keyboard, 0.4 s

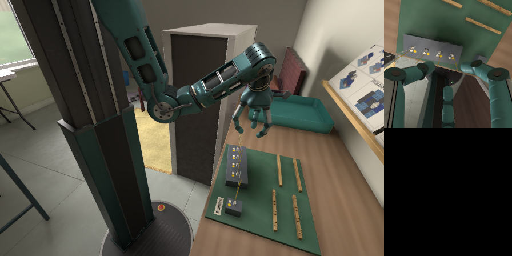R 207 335 501, 4 100 -6, -50 -4 -87, 50, tips 0 -34 153, 29 16 152, -29 17 152. Base. Camera 572, 1 55 83, 100 -2 0

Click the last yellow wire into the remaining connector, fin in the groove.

esc
